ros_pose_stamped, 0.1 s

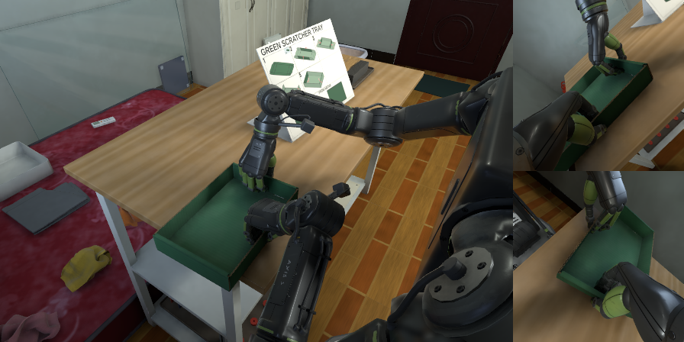R 478 -127 806, -2 -29 -96, 1 96 -29, 5, tips 15 38 123, 20 57 123, 4 59 124, -12 59 120, -28 58 108. L 386 17 805, 15 -4 -99, -96 22 -15, 0, tips 16 -40 124, 21 -52 126, 4 -49 125, -13 -46 121, -28 -49 109. Base. Camera 131 437 1384, 43 -65 -63, -83 -56 0
right_pose: {position: {x: 0.4778, y: -0.1269, z: 0.8056}, orientation: {x: -0.008, y: -0.989, z: 0.145, w: 0.010}}
right_gripper: {position: 0.0048}
right_thumb: {thumb_x: 0.0148, thumb_y: 0.0380, thumb_z: 0.1233}
right_index: {index_x: 0.0199, index_y: 0.0568, index_z: 0.1235}
right_middle: {middle_x: 0.0037, middle_y: 0.0588, middle_z: 0.1241}
right_ring: {ring_x: -0.0122, ring_y: 0.0591, ring_z: 0.1201}
right_little: {little_x: -0.0276, little_y: 0.0582, little_z: 0.1084}
left_pose: {position: {x: 0.3858, y: 0.0166, z: 0.8054}, orientation: {x: -0.622, y: 0.779, z: -0.061, w: 0.046}}
left_gripper: {position: 0.0000}
left_thumb: {thumb_x: 0.0157, thumb_y: -0.0395, thumb_z: 0.1237}
left_index: {index_x: 0.0215, index_y: -0.0524, index_z: 0.1263}
left_middle: {middle_x: 0.0043, middle_y: -0.0494, middle_z: 0.1247}
left_ring: {ring_x: -0.0125, ring_y: -0.0457, ring_z: 0.1212}
left_little: {little_x: -0.0281, little_y: -0.0493, little_z: 0.1094}
base: {forward: 0.0000, left: 0.0000, turn_left: 0.000}

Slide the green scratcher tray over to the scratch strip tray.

right_pose: {position: {x: 0.4777, y: -0.1267, z: 0.8008}, orientation: {x: -0.008, y: -0.985, z: 0.172, w: 0.012}}
right_gripper: {position: 0.0000}
right_thumb: {thumb_x: 0.0162, thumb_y: 0.0520, thumb_z: 0.1183}
right_index: {index_x: 0.0210, index_y: 0.0538, index_z: 0.1230}
right_middle: {middle_x: 0.0042, middle_y: 0.0553, middle_z: 0.1236}
right_ring: {ring_x: -0.0122, ring_y: 0.0581, ring_z: 0.1201}
right_little: {little_x: -0.0276, little_y: 0.0580, little_z: 0.1083}
left_pose: {position: {x: 0.3849, y: 0.0166, z: 0.7997}, orientation: {x: -0.620, y: 0.781, z: -0.056, w: 0.044}}
left_thumb: {thumb_x: 0.0141, thumb_y: -0.0740, thumb_z: 0.1055}
left_index: {index_x: 0.0171, index_y: -0.0226, index_z: 0.1102}
left_middle: {middle_x: 0.0046, middle_y: -0.0451, middle_z: 0.1226}
left_ring: {ring_x: -0.0118, ring_y: -0.0437, ring_z: 0.1199}
left_little: {little_x: -0.0280, little_y: -0.0492, little_z: 0.1094}
